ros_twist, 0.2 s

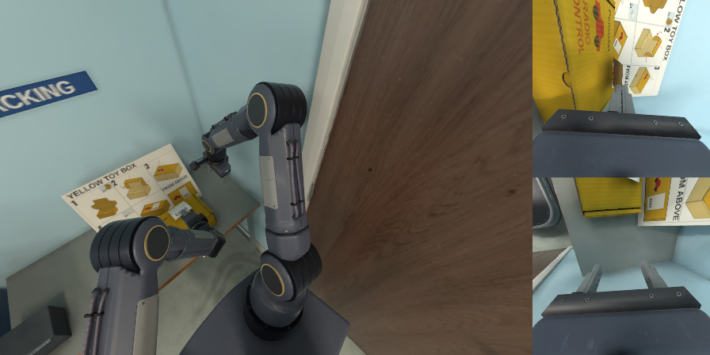R 517 -355 223, 26 -2 -97, 96 -8 26, 72. L 527 -167 149, 96 -9 -28, 27 -3 96, 0. Base. Camera 22 -63 826, 41 -51 -75, -78 -62 0

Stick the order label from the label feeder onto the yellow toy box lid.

right_twist: {linear: {x: 0.000, y: 0.000, z: 0.000}, angular: {x: 0.00, y: 0.00, z: 0.00}}
right_gripper: {position: 0.072}
left_twist: {linear: {x: -0.014, y: 0.010, z: -0.002}, angular: {x: -0.01, y: 0.02, z: 0.00}}
left_gripper: {position: 0.000}
cmd_vel: {linear: {x: 0.000, y: 0.000}, angular: {z: 0.00}}
